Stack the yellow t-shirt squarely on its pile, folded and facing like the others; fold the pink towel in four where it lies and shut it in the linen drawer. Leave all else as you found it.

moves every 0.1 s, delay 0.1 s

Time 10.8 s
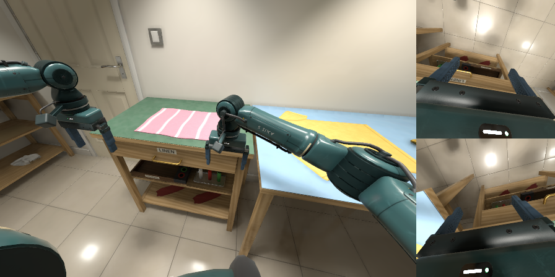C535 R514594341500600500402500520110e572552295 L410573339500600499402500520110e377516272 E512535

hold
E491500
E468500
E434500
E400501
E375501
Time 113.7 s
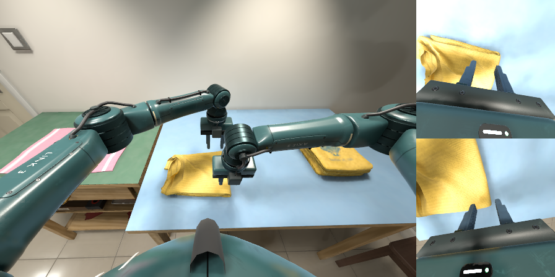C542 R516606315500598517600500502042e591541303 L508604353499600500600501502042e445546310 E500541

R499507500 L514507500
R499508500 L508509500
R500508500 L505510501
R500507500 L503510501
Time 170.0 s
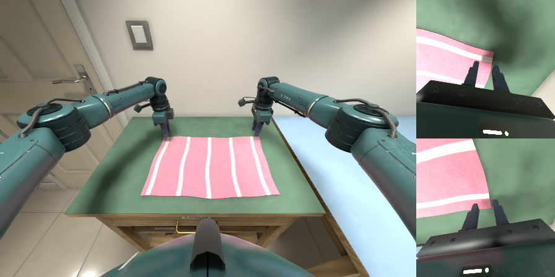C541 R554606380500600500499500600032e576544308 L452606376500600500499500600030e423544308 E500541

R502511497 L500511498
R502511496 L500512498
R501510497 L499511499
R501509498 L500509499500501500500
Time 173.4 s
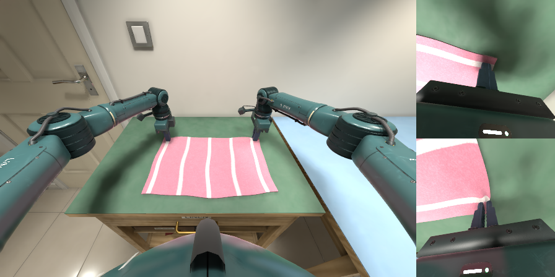C541 R555614378500600501499499600006e578548308 L452615376500600500499500600000e424549308 E500541

hold
L499504500
R501505501
hold
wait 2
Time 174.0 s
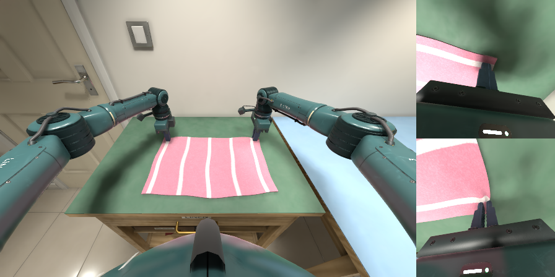C541 R555614378500600500499500600006e578548308 L452615376500600500499500600000e423549308 E500541

R501504500
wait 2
L499505501
hold
R501505501 L499504500
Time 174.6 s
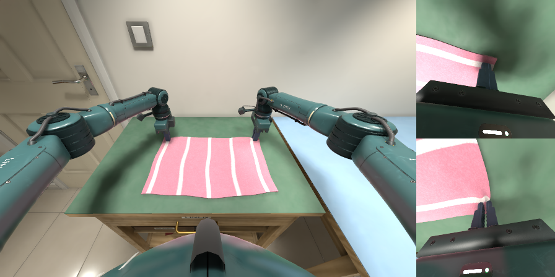C541 R555614378500600500499499600006e578548308 L452615376500600500499500600000e423549308 E500541

hold
hold
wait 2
R501504500
hold
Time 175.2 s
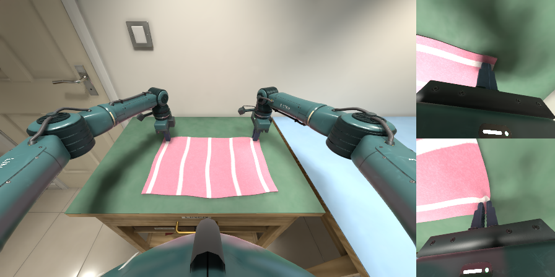C541 R555614378500600500499500600006e578548308 L452615376500600500499500600000e423549308 E500541

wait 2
R501505501
hold
L499505501
hold
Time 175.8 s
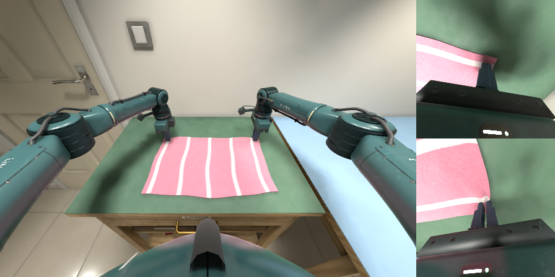C541 R555614378500600500499500600006e578548308 L452615376500600500499500600000e423549308 E500541

R501504500
hold
R501505501 L499504500
hold
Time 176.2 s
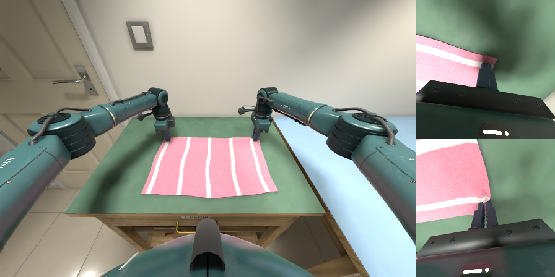C541 R555614378500600501499499600006e578548308 L452615376500600500499500600000e424549308 E500541

hold
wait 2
R501504500
hold
L499505500
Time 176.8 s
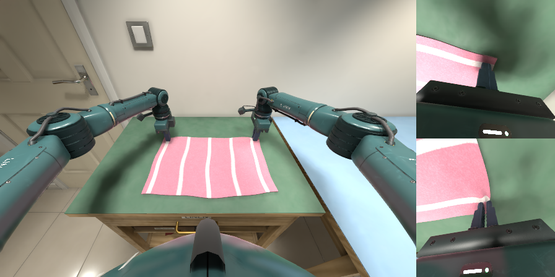C541 R555614378500600500499500600006e578548308 L452615376500600500499500600000e423549308 E500541

hold
R501505501
L499504501
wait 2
L499505500
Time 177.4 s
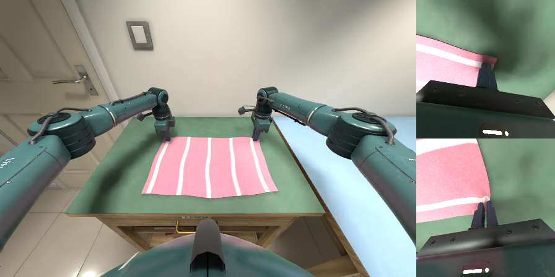C541 R555614378500600500499500600006e578548308 L452615376500600500499500600000e424549308 E500541

R501504500
hold
L499504500
hold
R501505501
hold
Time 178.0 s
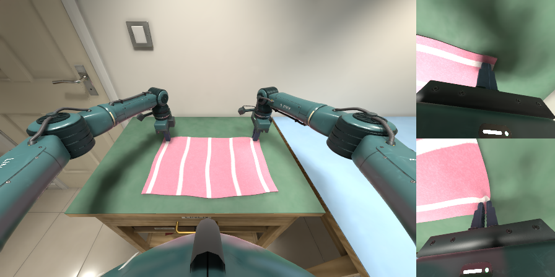C541 R555614378500600500499500600006e578548308 L452615376500600500499500600000e423549308 E500541

R501504500
hold
hold
hold
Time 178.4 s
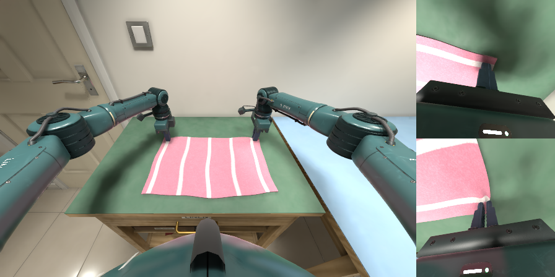C541 R555614378500600500499500600006e578548308 L452615376500600500499500600000e423549307 E500541

L499501500
L499497500500500500510
L499495500500500500507
L500493500500500500516
L501495500
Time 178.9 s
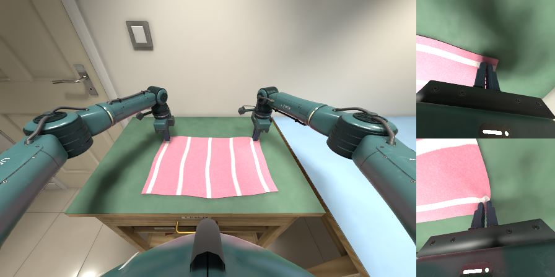C541 R555614378500600500499500600006e578548307 L452613375500600500499500600004e422548307 E500541

L500498499500500500527
L499501497
L499501496500499500520
L500501496
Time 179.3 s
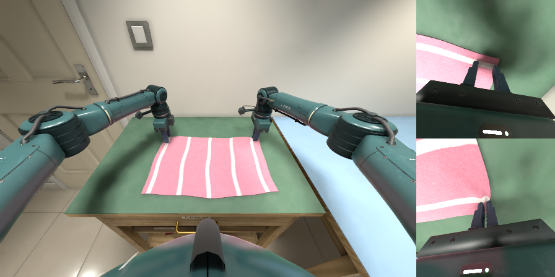C541 R555614378500600500499500600006e578548307 L452612374500600500499500600041e420547307 E500541

L500501498
L500502499
L500504500
L500505500
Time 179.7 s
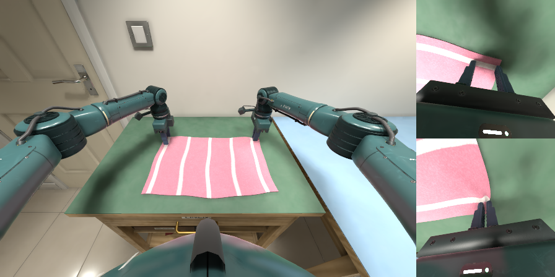C541 R555614378500600500499500600006e578548307 L452613374500600500499500600043e419548306 E500541

L500506501
hold
hold
hold
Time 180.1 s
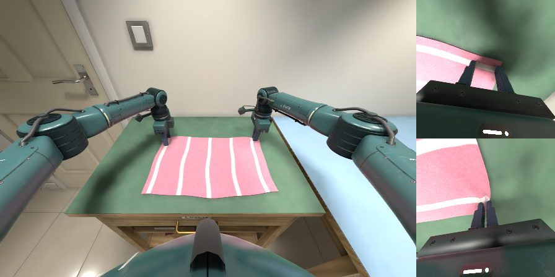C541 R555614378500600500499500600006e578548307 L452614374500600500499500600043e420548306 E500541

L501501500
L501503500
L500505500
L500506501
hold
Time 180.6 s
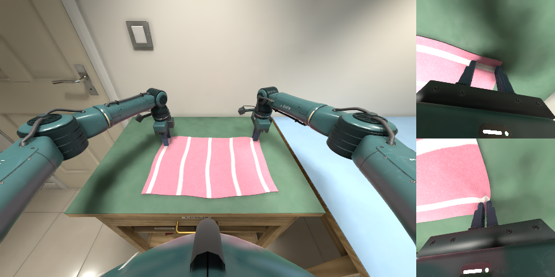C541 R555614378500600500499500600006e578548307 L452615374500600500499500600043e420549306 E500541

L500506500
L500506500500500500496
hold
L500505501
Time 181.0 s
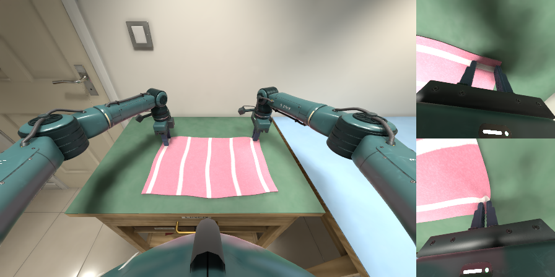C541 R555614378500600501499499600006e578548308 L452615374500600500499500600040e420549307 E500541

hold
L500505501500500500494
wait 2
L500506501
L500506501500501500496
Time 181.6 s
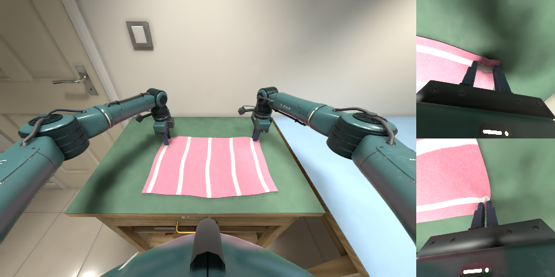C541 R555614378500600501499499600006e578548308 L452615374500600500498500600035e420549307 E500541

L500505501
L500505500500500500500
hold
L500506501500500500495
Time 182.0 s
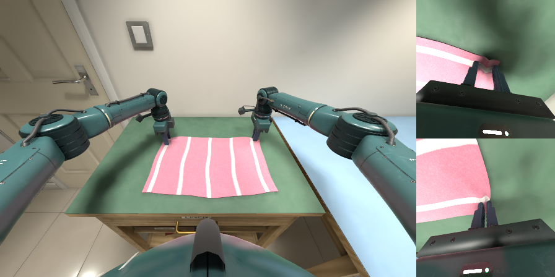C541 R555614378500600501499499600006e578548308 L452615374500600500499500600032e420549307 E500541

hold
L500505501
hold
R501505501499500500500 L500505501500500500496
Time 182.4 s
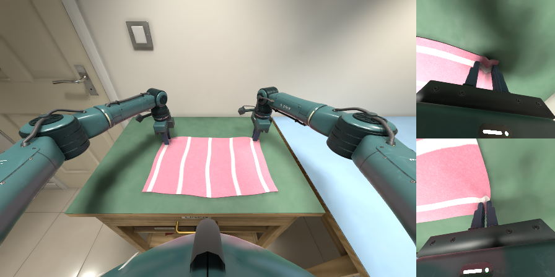C541 R555614378500600501499499600006e578548308 L452615374500600500499500600027e420549307 E500541

hold
hold
L500506500
L500506500500500500495
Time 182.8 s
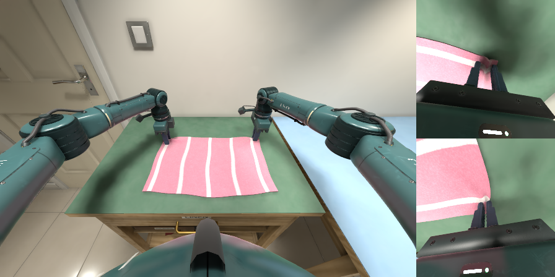C541 R555614378499600500499500600006e578548308 L452615374500600500499500600024e420549307 E500541

hold
hold
hold
L499506501500500500495
hold
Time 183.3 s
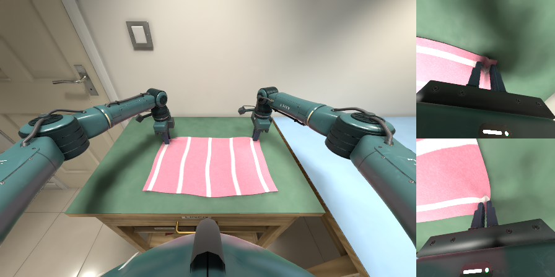C541 R555614378499600500499500600006e577548308 L452615374500600500499500600016e420549307 E500541

hold
hold
L499505501500500501495
hold
L499506501
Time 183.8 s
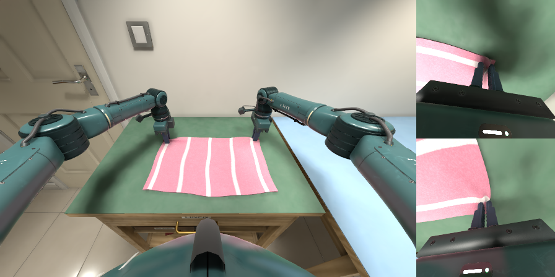C541 R555614378499600500499500600006e577548308 L452615374500600500499500600012e420549307 E500541

hold
L499506501500500500495
hold
hold
hold
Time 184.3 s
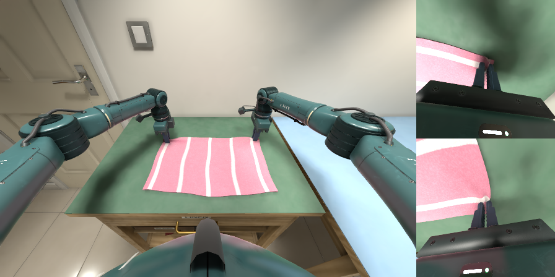C541 R555614378499600500499500600006e577548308 L452615374500600500499500600007e420549307 E500541

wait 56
R501503500 L499504500
R501502500 L499503499
R501501500 L499501499
R501499499500500499500 L499499499
R501497498 L499497498499501500500
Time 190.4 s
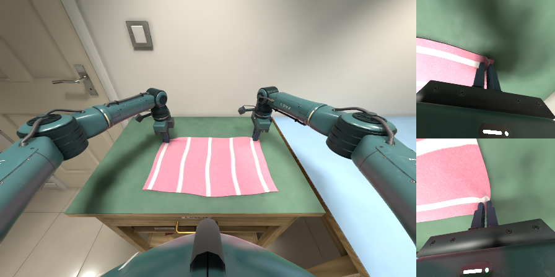C541 R555614378499600500499500600006e578548307 L452615374500600500499500600006e420549306 E500541

R501494498 L499495498
R501492498 L499493498500500500500
R501491497501500500500 L499492497501500500500
R501489495503500500500 L499490495503500500500
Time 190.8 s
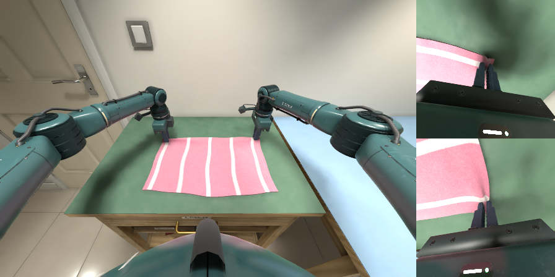C542 R555611377500600500499500600006e581546307 L452612373500600500499500600006e417547306 E500541

R501487493505500500500 L499489494504500500500
R501485490505500500500 L499487491505500500500
R500483487505500500500 L499486489505500500500
R500481484505500500500 L499485487505500500500
